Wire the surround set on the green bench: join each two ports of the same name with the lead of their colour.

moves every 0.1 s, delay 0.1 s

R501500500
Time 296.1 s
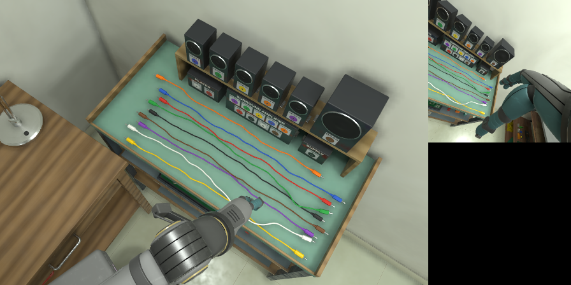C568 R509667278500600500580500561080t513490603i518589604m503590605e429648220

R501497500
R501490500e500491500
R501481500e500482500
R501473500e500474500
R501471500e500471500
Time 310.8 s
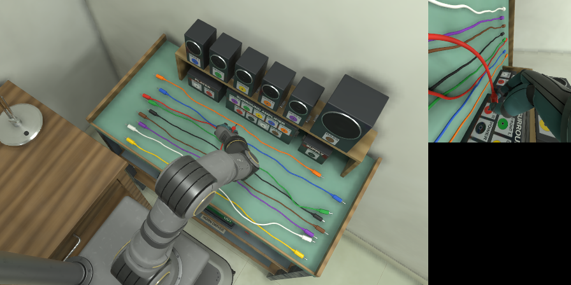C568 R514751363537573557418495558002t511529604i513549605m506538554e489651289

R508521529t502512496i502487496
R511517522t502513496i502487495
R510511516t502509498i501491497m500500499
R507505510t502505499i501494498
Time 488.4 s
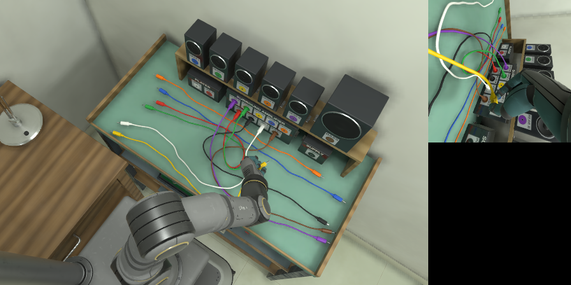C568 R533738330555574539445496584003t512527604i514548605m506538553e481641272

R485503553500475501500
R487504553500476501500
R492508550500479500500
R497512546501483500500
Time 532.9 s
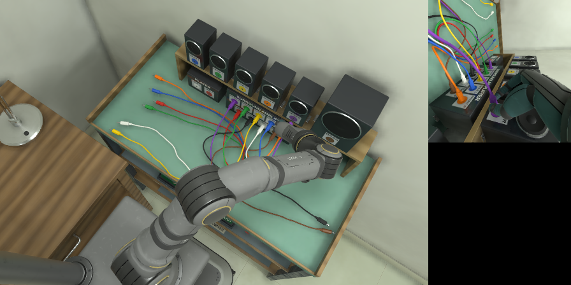C568 R552724351530577556415494553003t512527604i514548605m505538554e497654286

hold
hold
Rt501507499m500499501
Rt501508498i501493498
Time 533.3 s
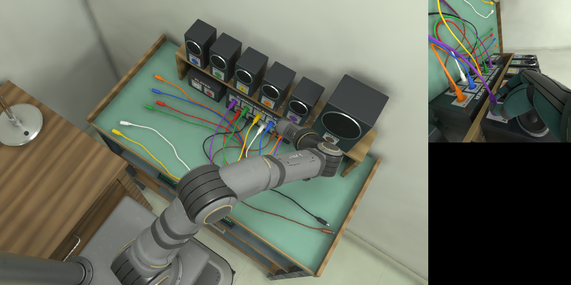C568 R553724352530577556415494553003t512527604i514548605m505538554e497655287

Rt501510498i501491497m500500499
Rt501511497i501490497
R501499502500502500500t501513496i501488495
R501499504499504500500i502487495
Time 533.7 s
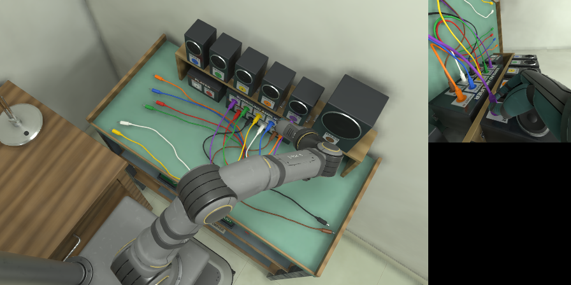C568 R553724353530577556415494553002t513528604i514548605m505538553e497655287

R502498506498506501500
R504499508
R505499508
R504500506
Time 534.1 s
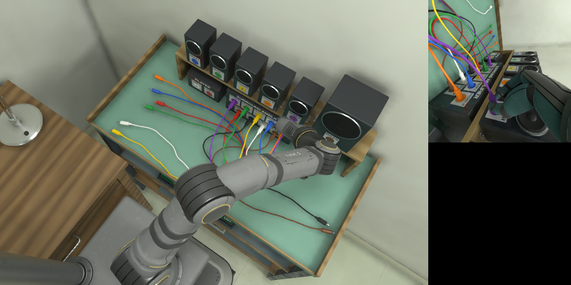C568 R553723354532578554418494557002t513528604i514547605m505538553e496654287

hold
hold
hold
R504501504500497499500t500519493i503482492
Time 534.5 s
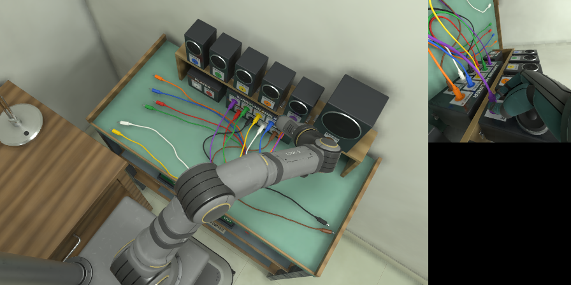C568 R553723354532579553418494557002t514528604i514547605m505538553e497654287

R505501504500494499500t500523490i503478489
R507502505500491500500i504478489
R508502506500490500500t500523490
R508501507500490500500
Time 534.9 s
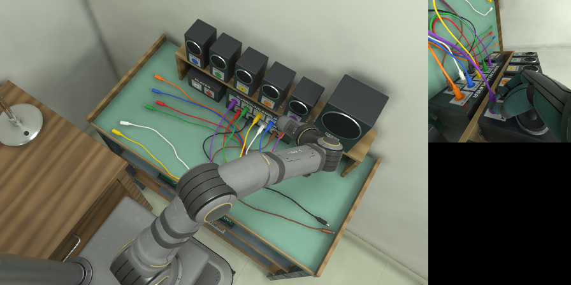C568 R554723354530579554416495554001t514528604i514547605m505538553e498656288

R508501507500491500500
R508501507500493500500
R507501506501494500500
Rt497521491i504476488
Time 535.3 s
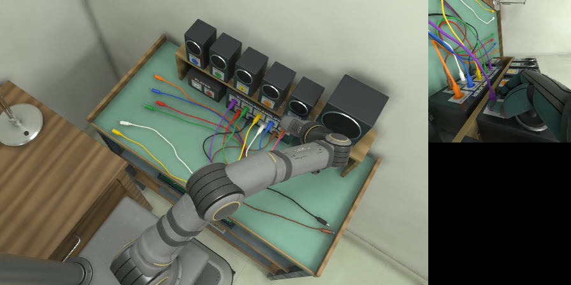C568 R555723355523579557410494544001t516530604i514548605m505538553e502660290

hold
R506502506t499521491
R506502506500500499500
hold
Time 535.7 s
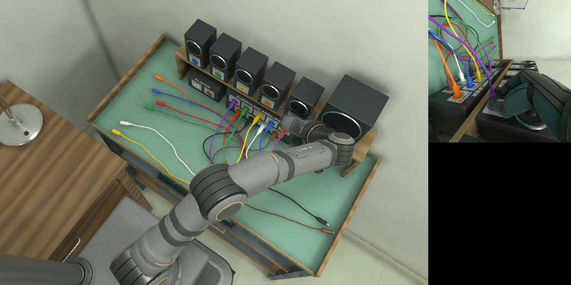C568 R555723356521579558409494541000t517530603i514548605m505538553e503662290

hold
R503502503
R501501501
R500501499
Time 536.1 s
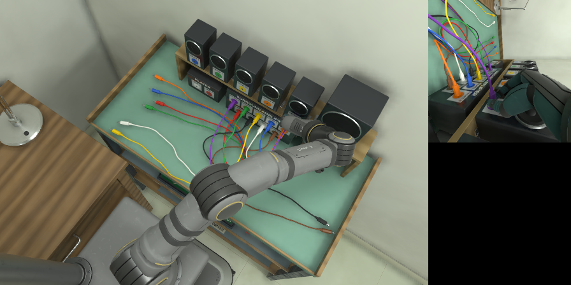C568 R555723356521579558409495541000t518531603i514549606m505538553e503662290

R499500498
R499500498
hold
Rt500518493i504479491
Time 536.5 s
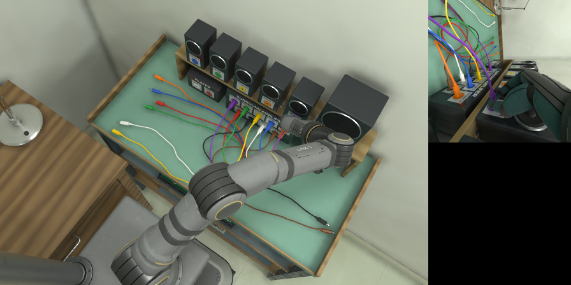C568 R555723355522579558409495541000t516530604i514548605m505538553e502660289

Rt499511496i502486494m500500499
Rt499509497i502488496
hold
Ri502488496
hold
Rt500505499i501494498
R500500500t500501500i500500499
R500500500500503500500t500499500i500501500
R500500501500508500500t500499500i500502500
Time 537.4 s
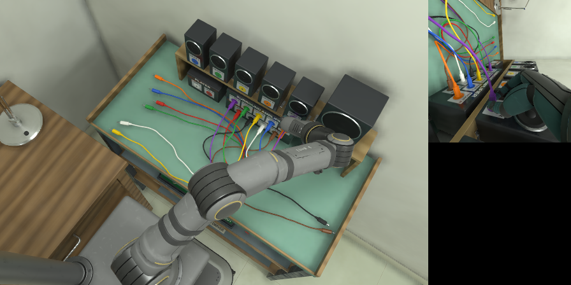C568 R555723355522578558409495541002t516528604i513549606m505538552e502660289

R499499500500511500500t500498500i500502500
R498496499500511500500t500497500i500502500
R496490496500511500500t499492500i500508500m500498503
R493482492500513500500t498494500i500506500m500499506
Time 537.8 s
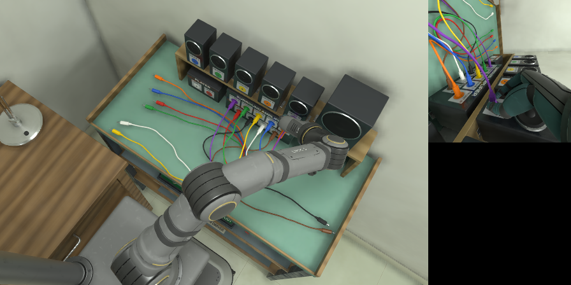C568 R554722355528578555414495551006t516526604i513552606m505538552e499657288

R491477486500516500500t498496500m500499505
R492475480500519499500t498499500m500500505
R497480473500521499500
R505489466500523498500
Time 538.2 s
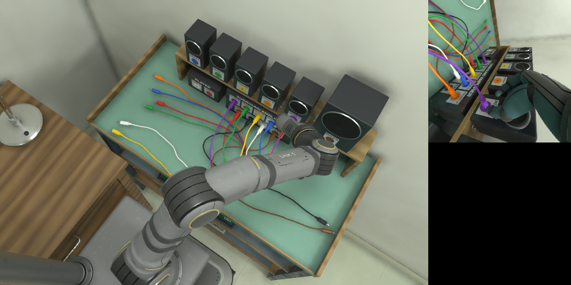C568 R552715350538578550424495565013t514521604i513558606m505536558e492649284

R513498460500524498500t499500500m500500502
R519505456500525498500m500500502
R523510454500525499500
R524514455500526499500m500500502
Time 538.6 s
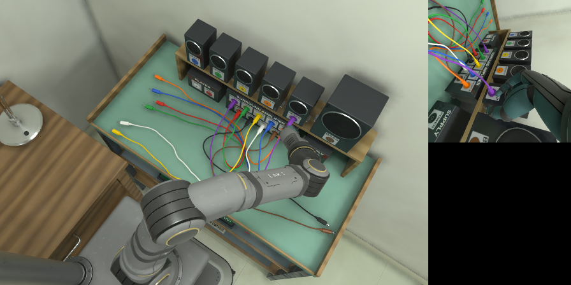C568 R556714339550577540441496581013t513521604i513558606m505536560e484643276

R524518456500526498500
R523522458500526498500m500501501
R522526460500525498500
R521529463500525498500
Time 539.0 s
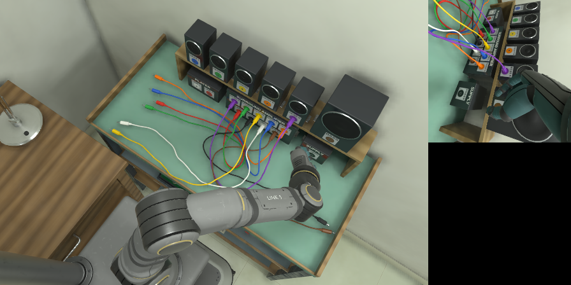C568 R564719325560576525466496594014t513521604i513558606m505536562e482641273

R521533465500525498500
R519536466500526498500
R519539467500526498500
R518541468500526498500
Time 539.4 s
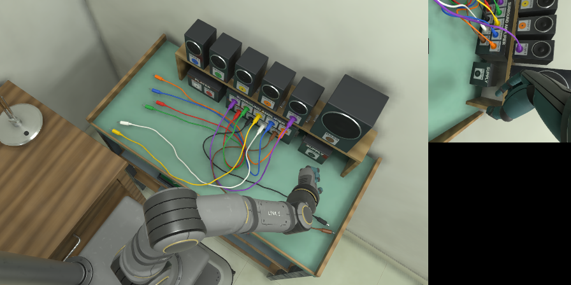C568 R571731311567574505496496600014t513521604i513558606m505537562e485642273

R518542469500526498500
R518543470500526498500
R517544472500526498500
R515544474499526498500
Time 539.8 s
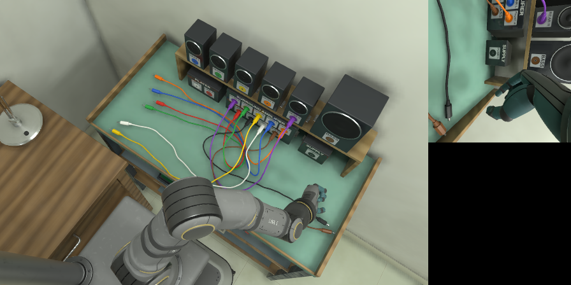C568 R577744301567573487524495597014t513521604i513558606m505537562e491647279

R512542480499523498500
R507539488500519498500
R504533495500514499500
R501526498
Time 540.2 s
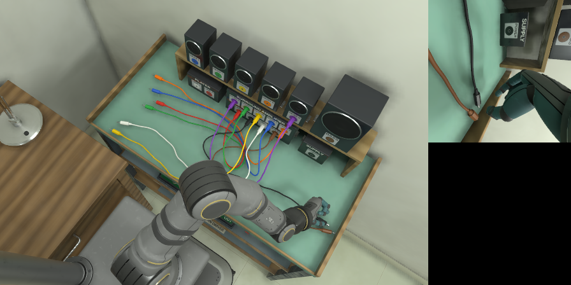C568 R580757295563572471546495588014t513521604i513558606m505537562e497656289

R501518500
hold
R500505500500501500500
hold
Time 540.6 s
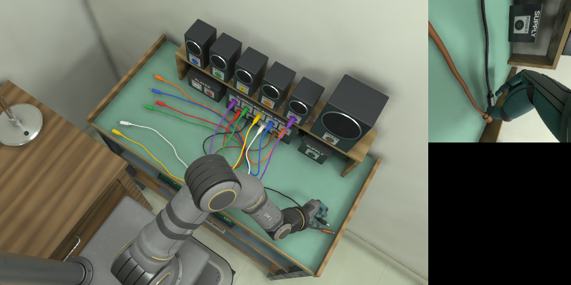C568 R580763294561572468551495586014t513521604i513558606m505537562e500662294

hold
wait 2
R501503500t500504500i500494499
R501505501
R501505501t500504500i500494500
